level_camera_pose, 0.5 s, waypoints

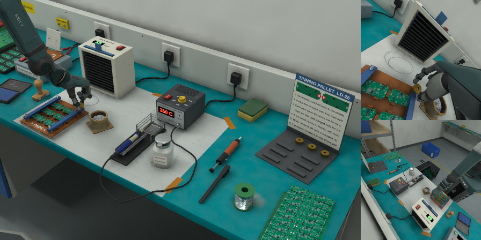R -341 868 1264, 0 100 0, 76 0 65, 5, tips 0 32 125, 30 60 126, 6 45 71. Base. Camera 917, 0 60 80, 100 0 0
R415717566500600500576500565005t500500500i500500500m500500500 B500500500

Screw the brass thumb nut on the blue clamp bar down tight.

R415717566500600500576500564000t511507499i492492497m500500499
